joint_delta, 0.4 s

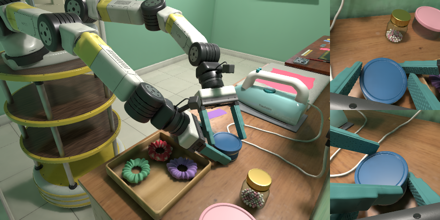R joints -6 86 -12 31 66 39 94, 945 59 18, 53 59 -60, 74 -67 0, 76. L joints 22 83 61 50 116 -29 -13, 953 70 55, 64 -38 -66, -51 -86 0, 84. Camera 1147 -381 431, -59 61 -53, 72 69 1

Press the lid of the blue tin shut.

R500502499496499502504496 L495520499483498502487486
